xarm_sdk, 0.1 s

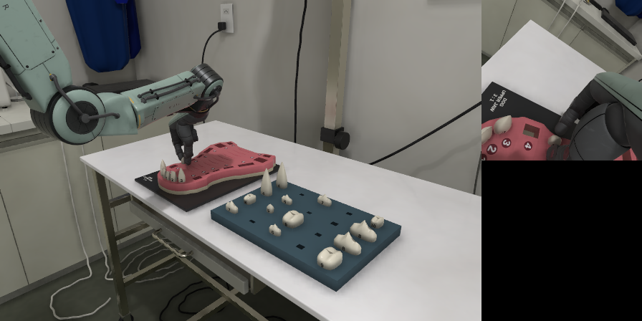R 517 271 822, 0 0 -100, -1 100 0, 8, tips 19 37 149, 22 75 151, 8 54 79, -13 50 70. Camera 138 -660 1209, 48 79 -38, 85 -53 -3
arm.set_servo_cartesian([516.7, 271.2, 822.1, 180.0, -0.1, -179.2])
arm.set_gripper_position(61)
arm.move_thumb(19.3, 36.8, 148.9)
arm.move_index(21.6, 74.9, 151.0)
arm.move_middle(8.2, 53.6, 79.3)
arm.move_ring(-13.2, 49.9, 70.5)

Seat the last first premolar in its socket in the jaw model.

arm.set_servo_cartesian([516.7, 271.2, 824.6, 180.0, -0.1, -179.2])
arm.set_gripper_position(72)
arm.move_thumb(19.3, 36.1, 148.9)
arm.move_index(21.0, 77.1, 150.5)
arm.move_middle(8.2, 53.0, 86.1)
arm.move_ring(-13.2, 49.0, 77.1)
